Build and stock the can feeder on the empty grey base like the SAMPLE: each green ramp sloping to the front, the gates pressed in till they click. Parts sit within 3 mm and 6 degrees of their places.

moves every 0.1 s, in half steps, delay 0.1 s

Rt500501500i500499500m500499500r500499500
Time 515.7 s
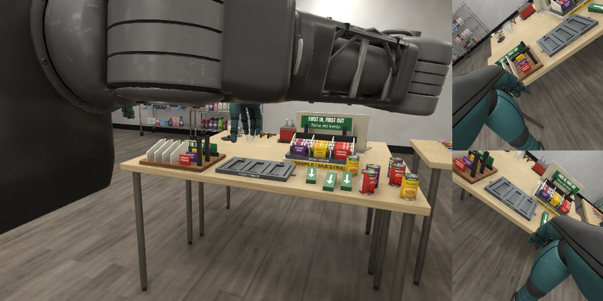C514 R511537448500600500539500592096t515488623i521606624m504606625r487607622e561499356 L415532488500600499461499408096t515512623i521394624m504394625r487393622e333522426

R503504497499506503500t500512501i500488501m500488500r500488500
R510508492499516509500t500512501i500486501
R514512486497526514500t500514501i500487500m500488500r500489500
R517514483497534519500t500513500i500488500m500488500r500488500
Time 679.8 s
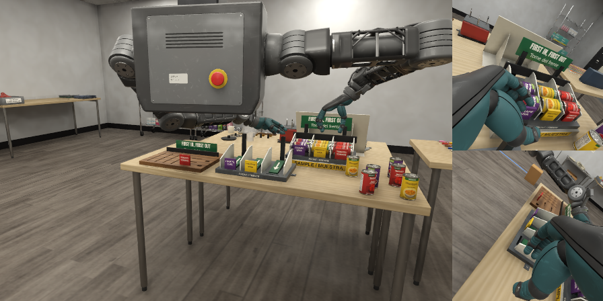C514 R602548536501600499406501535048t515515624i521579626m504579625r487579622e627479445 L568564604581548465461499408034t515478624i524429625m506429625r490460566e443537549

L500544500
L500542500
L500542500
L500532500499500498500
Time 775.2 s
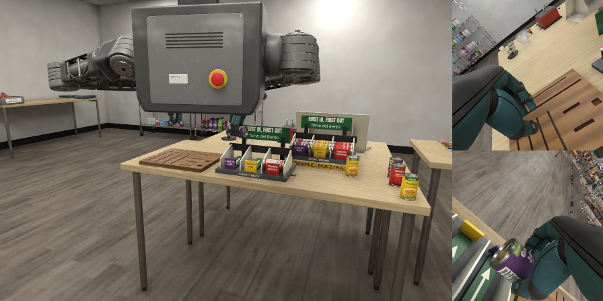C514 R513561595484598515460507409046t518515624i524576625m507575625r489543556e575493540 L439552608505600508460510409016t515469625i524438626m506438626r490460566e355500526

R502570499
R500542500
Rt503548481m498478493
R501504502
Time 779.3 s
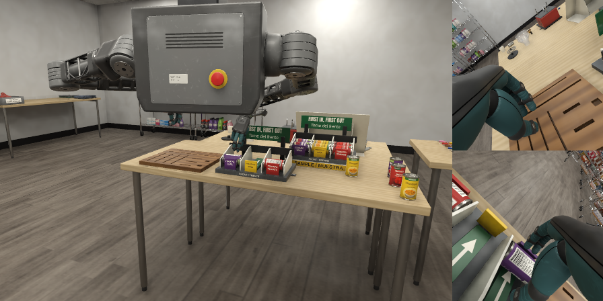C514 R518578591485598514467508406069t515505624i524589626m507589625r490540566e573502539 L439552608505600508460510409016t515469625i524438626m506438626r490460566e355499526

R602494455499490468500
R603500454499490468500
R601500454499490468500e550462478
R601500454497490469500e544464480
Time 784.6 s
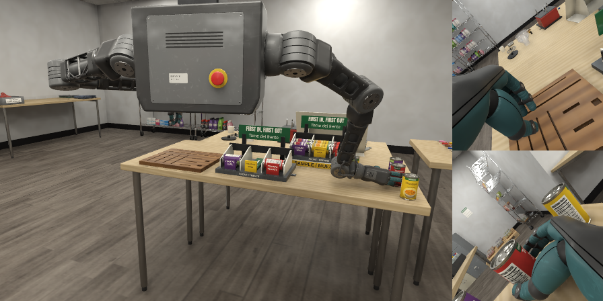C514 R673596540590521537538500407050t515514624i524579626m507579625r490540566e613513503 L439552608505600508460510409016t515469625i524438626m506438626r490460566e355499526

R500498500t505547482i497476494m499477492r500500497
R500484500t505545483r500500497
R502470499t505546482i498474493m499475491r500500497e521482477
R502462499r500500497
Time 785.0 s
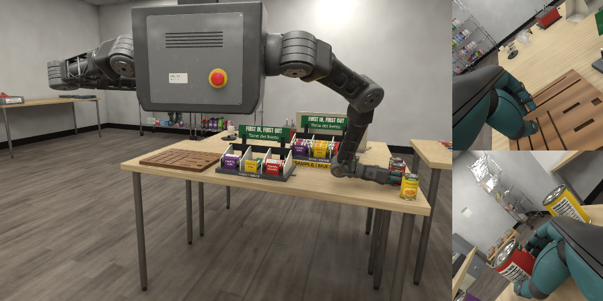C514 R672594540590521537538500407045t514518624i523578626m506577625r490540562e614512503 L439552608505600508460510409016t515469625i524438626m506438626r490460566e355499526

R502464499r500501497
R498476501
Rt506547481r500501497
hold
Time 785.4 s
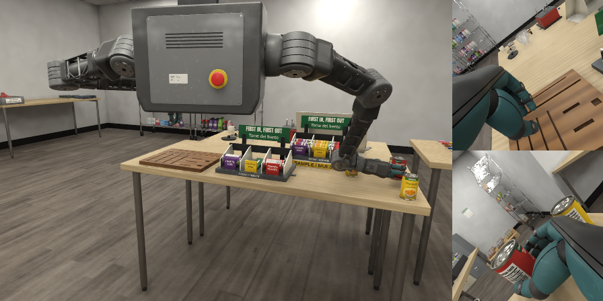C514 R672588540590521537538500407045t514517624i524577625m506577625r490542558e618507499 L439552608505600508460510409016t515469625i524438626m506438626r490460566e355499526

hold
R474492511500502512500r500501499
R444482523502506522500
R420474534504510533500
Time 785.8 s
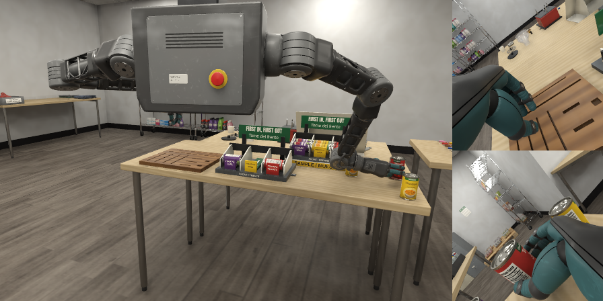C514 R669588541590526536537502407045t514517624i524577625m506577625r490542556e618507499 L439552608505600508460510409016t515469625i524438626m506438626r490460566e355499526

R411474535503512536500
R406472538503512538500
R406472538506512539500
R404470539506512539500
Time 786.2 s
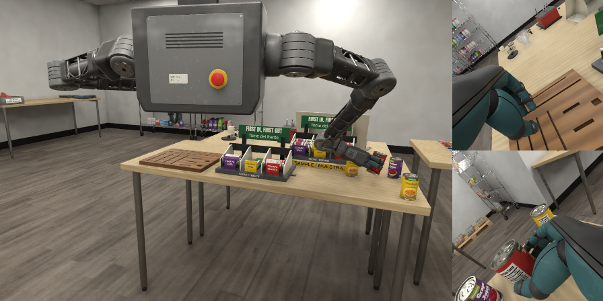C514 R651583548583546530528512405045t514517624i524577625m506577625r490543556e620500498 L439552608505600508460510409016t515469625i524438626m506438626r490460566e355499526

R403470537504512540500
R402472540504512540500
R404472539504512540500e492480521
R404472539504512540500
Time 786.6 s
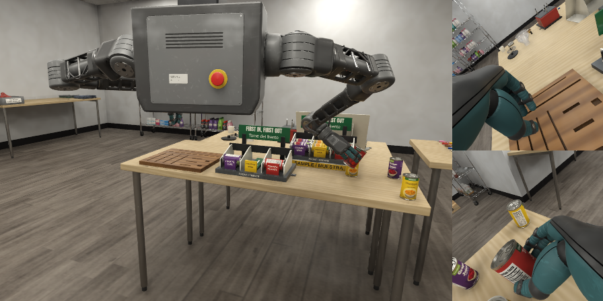C514 R632579555570566526515522404045t514517624i524577625m506577625r490543556e620496499 L439552608505600508460510409016t515469625i524438626m506438626r490460566e355499526

R404472539504512540500
R404474539504512540500
R405474536504512540500
R407474537504512540500
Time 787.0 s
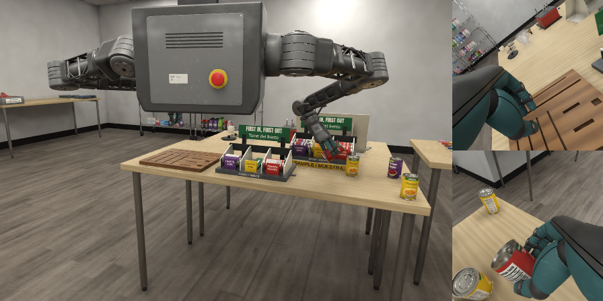C514 R612574562552582523501526403045t514517624i524577625m506577625r490543556e618494504 L439552608505600508460510409016t515469625i524438626m506438626r490460566e355499526

R407474537504512540500
R406474538506512539500
R405474536506512539500
R407474537504512540500
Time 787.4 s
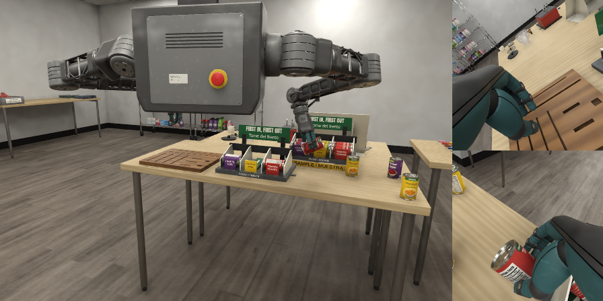C514 R592569570530593522485527405045t514517624i524577625m506577625r490543556e615494508 L439552608505600508460510409016t515469625i524438626m506438626r490460566e355499526

R407474537504510540500
R407476537504510540500e482504523
R408480534506510539500e482506523
R420500531505510535500
